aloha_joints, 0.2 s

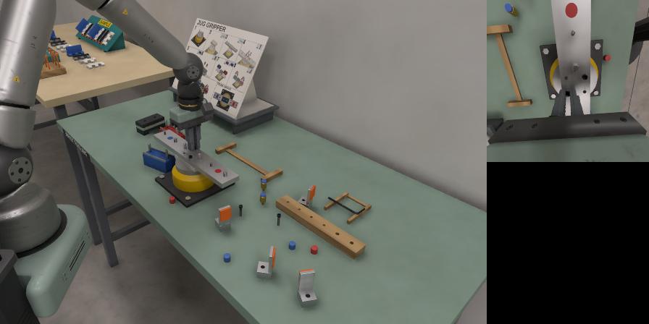R joints 16 29 -32 114 23 43 76, 384 -309 914, 0 0 -100, -67 74 0, 8. Torso joints 511. Base. Camera -528 -466 1433, 85 2 -53, 2 -100 0
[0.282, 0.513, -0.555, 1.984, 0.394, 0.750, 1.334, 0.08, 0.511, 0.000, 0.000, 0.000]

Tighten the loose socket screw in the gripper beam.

[0.181, 0.550, -0.683, 1.983, 0.488, 0.780, 1.766, 0.00, 0.512, 0.000, 0.000, 0.001]
